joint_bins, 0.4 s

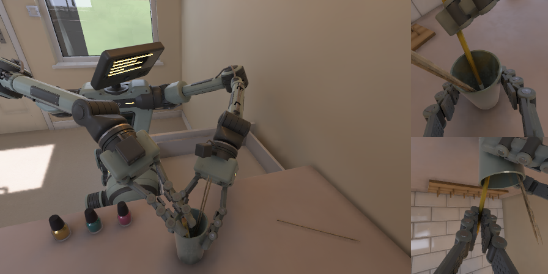R joints 126 4 -120 59 -69 30 -139, 798 128 1061, 74 47 -48, -42 88 23, 6. L joints -56 139 58 76 138 -36 -27, 769 152 979, 60 -56 -57, -68 -73 0, 61. Torso joints 213. Camera 999 88 1360, -79 28 -55, 30 95 5

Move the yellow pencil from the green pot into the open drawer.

121 116 161 70 148 169 76 0 128 128 128 128 128 128 128 122 128
